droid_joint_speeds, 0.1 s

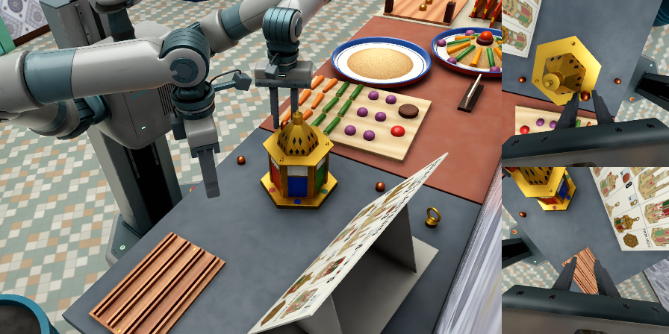R joints 138 31 -120 85 -51 93 -11, 604 -219 240, 0 0 -100, 82 -58 0, 42. L joints 121 29 -97 105 -62 91 15, 529 104 151, -1 0 -100, -87 -50 0, 32. Torso joints 487. Base. Camera 1076 -572 794, -53 52 -67, 75 66 -8

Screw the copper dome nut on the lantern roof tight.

[0.00, 0.00, 0.00, -0.01, 0.00, 0.00, 0.00, 0.67, 0.20, -0.03, -0.31, 0.02, 0.12, -0.25, 1.93, 0.71, 0.000, 0.000, 0.000, 0.00]
